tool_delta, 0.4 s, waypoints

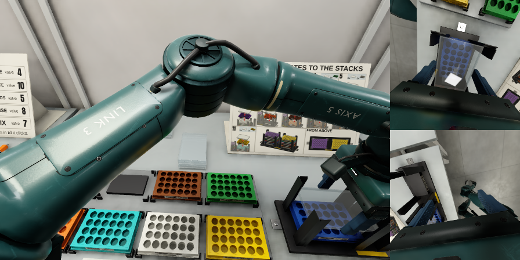R 431 274 28, -1 100 0, -4 0 -100, 104. L 291 355 197, -3 100 1, 6 -1 100, 85. Base. Head 21 39. Camera 446, 0 62 78, 100 0 0

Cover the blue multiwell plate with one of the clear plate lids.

R500500500 L500499545500500500491 B500500500
